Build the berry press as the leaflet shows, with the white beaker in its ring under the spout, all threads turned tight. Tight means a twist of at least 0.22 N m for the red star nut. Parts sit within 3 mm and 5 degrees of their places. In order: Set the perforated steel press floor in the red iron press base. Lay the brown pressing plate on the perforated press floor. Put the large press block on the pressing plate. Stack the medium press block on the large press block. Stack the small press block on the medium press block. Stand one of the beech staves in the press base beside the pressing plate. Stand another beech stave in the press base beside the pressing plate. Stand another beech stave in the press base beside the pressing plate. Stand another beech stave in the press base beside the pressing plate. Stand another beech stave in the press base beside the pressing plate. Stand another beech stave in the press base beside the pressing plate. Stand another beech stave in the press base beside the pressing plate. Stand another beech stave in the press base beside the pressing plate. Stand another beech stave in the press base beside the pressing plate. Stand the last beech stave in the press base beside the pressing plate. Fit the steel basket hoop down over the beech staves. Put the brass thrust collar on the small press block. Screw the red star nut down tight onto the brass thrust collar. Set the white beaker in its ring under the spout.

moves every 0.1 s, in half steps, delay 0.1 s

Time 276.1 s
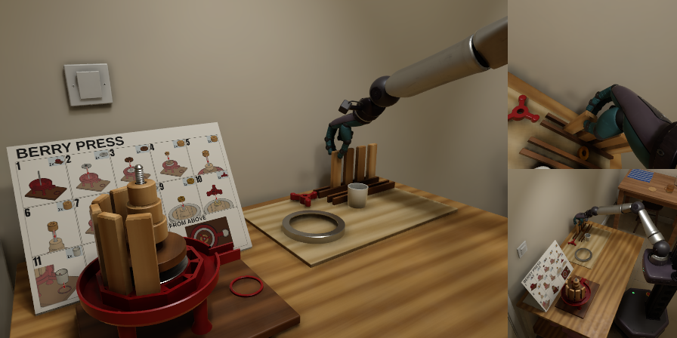C517 R559568508491598515451482586013t515533624i524562625m507560625r490540566l479539559e623489408

Rt500504500i500496500m500496500
Rt500499500m499500500
Ri500496501
Rt500505499i500499500m499497499
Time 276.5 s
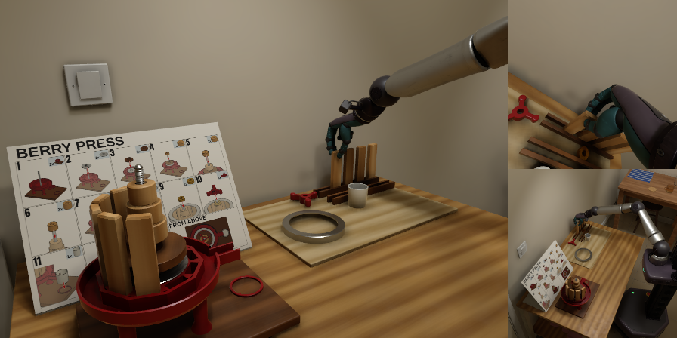C517 R559568508491598515451482586011t515532625i524558626m506559626r490540566l479539559e623489408

Rt501514496i499497498m500493497r500500498l500500498
Rt502521493i499494497m500490496r500500497
R499490498t502521492i498492496m500490495l501500497
R499474498t501519493i498491497m499489495r500500497l501501497
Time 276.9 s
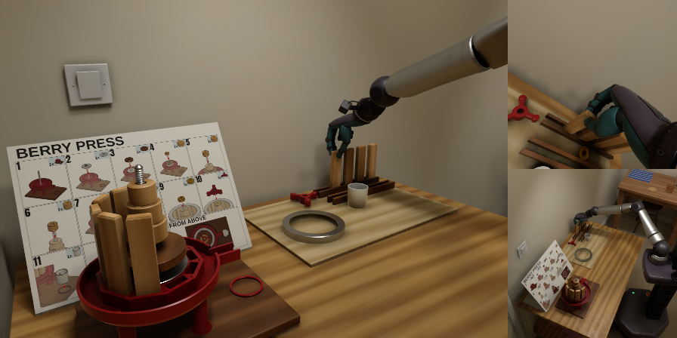C517 R559567508491598515451483586007t516536624i523559625m507558625r490540563l479539557e623489408

R498456496r500500497
R499442494i499491497l500500498
R490436478500498500500r500500497l500500498
R477434455
